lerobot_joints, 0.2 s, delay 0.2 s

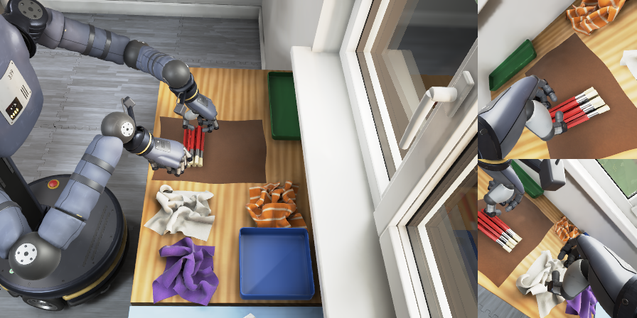R joints 74 34 -67 113 52 -86 54, 537 -69 907, 0 1 -100, 96 29 0, 13, tips 17 27 106, 18 67 108, 6 43 74, -10 40 66, -21 39 59. L joints 54 23 -44 98 36 -107 55, 565 127 837, -25 -6 -97, -95 -19 26, 11, tips 18 -28 106, 17 -65 108, 6 -43 74, -10 -40 66, -21 -39 59. Torso joints 580. Base. Camera 755 -698 1846, -4 59 -80, 99 14 5
{"right_j1.pos": 74.3, "right_j2.pos": 34.1, "right_j3.pos": -67.2, "right_j4.pos": 112.5, "right_j5.pos": 52.5, "right_j6.pos": -86.1, "right_j7.pos": 54.2, "right_grip.pos": 14, "right_thumb_x.pos": 17.1, "right_thumb_y.pos": 27.1, "right_thumb_z.pos": 105.9, "right_index_x.pos": 17.5, "right_index_y.pos": 67.1, "right_index_z.pos": 107.7, "right_middle_x.pos": 6.4, "right_middle_y.pos": 43.2, "right_middle_z.pos": 74.1, "right_ring_x.pos": -9.8, "right_ring_y.pos": 40.5, "right_ring_z.pos": 65.8, "right_little_x.pos": -21.2, "right_little_y.pos": 39.3, "right_little_z.pos": 59.1, "left_j1.pos": 54.2, "left_j2.pos": 22.9, "left_j3.pos": -44.4, "left_j4.pos": 97.5, "left_j5.pos": 36.1, "left_j6.pos": -107.5, "left_j7.pos": 55.4, "left_grip.pos": 12, "left_thumb_x.pos": 17.6, "left_thumb_y.pos": -28.0, "left_thumb_z.pos": 106.3, "left_index_x.pos": 17.4, "left_index_y.pos": -65.4, "left_index_z.pos": 107.6, "left_middle_x.pos": 6.0, "left_middle_y.pos": -43.2, "left_middle_z.pos": 73.9, "left_ring_x.pos": -9.9, "left_ring_y.pos": -40.4, "left_ring_z.pos": 66.0, "left_little_x.pos": -21.3, "left_little_y.pos": -39.2, "left_little_z.pos": 59.1, "t1.pos": 580.0, "forward.pos": 0.0, "left.pos": 0.0, "turn_left.pos": 0.0}

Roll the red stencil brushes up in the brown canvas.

{"right_j1.pos": 73.5, "right_j2.pos": 34.2, "right_j3.pos": -67.5, "right_j4.pos": 112.5, "right_j5.pos": 51.7, "right_j6.pos": -85.6, "right_j7.pos": 54.3, "right_grip.pos": 14, "right_thumb_x.pos": 17.1, "right_thumb_y.pos": 26.9, "right_thumb_z.pos": 105.8, "right_index_x.pos": 17.5, "right_index_y.pos": 67.1, "right_index_z.pos": 107.7, "right_middle_x.pos": 6.4, "right_middle_y.pos": 43.5, "right_middle_z.pos": 73.7, "right_ring_x.pos": -9.8, "right_ring_y.pos": 40.4, "right_ring_z.pos": 65.8, "right_little_x.pos": -21.7, "right_little_y.pos": 39.4, "right_little_z.pos": 58.7, "left_j1.pos": 53.5, "left_j2.pos": 23.0, "left_j3.pos": -44.5, "left_j4.pos": 97.4, "left_j5.pos": 35.7, "left_j6.pos": -106.8, "left_j7.pos": 55.3, "left_grip.pos": 12, "left_thumb_x.pos": 17.6, "left_thumb_y.pos": -27.8, "left_thumb_z.pos": 106.7, "left_index_x.pos": 17.3, "left_index_y.pos": -65.2, "left_index_z.pos": 107.6, "left_middle_x.pos": 5.7, "left_middle_y.pos": -43.3, "left_middle_z.pos": 73.6, "left_ring_x.pos": -10.0, "left_ring_y.pos": -40.5, "left_ring_z.pos": 65.6, "left_little_x.pos": -20.9, "left_little_y.pos": -39.2, "left_little_z.pos": 58.5, "t1.pos": 592.4, "forward.pos": 0.0, "left.pos": 0.0, "turn_left.pos": 0.0}
